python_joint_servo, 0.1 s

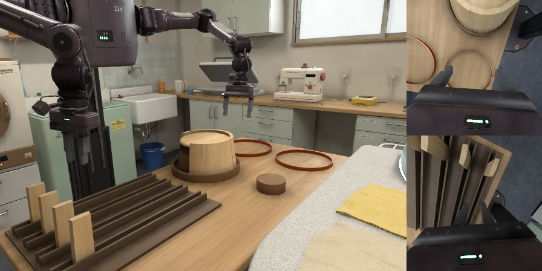R joints 96 68 -120 113 -71 -4 25, 365 -329 167, -10 -2 -99, -95 -30 11, 30. L joints 101 68 -127 96 -58 12 -150, 450 356 172, 0 -21 -98, -100 -4 0, 100. Torso joints 863. Base. Camera 1026 -700 401, -56 79 -26, 82 57 -3
right.servo_j([1.672, 1.195, -2.095, 1.966, -1.247, -0.076, 0.443])
right.gripper.move(0.030)
left.servo_j([1.771, 1.183, -2.211, 1.672, -1.005, 0.216, -2.616])
left.gripper.move(0.100)
torso.move(0.863)
base.move(0.000, 0.000, 0.000)

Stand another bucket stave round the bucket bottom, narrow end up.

right.servo_j([1.663, 1.367, -2.089, 1.917, -1.256, -0.072, 0.472])
left.servo_j([1.770, 1.181, -2.212, 1.670, -1.004, 0.217, -2.616])
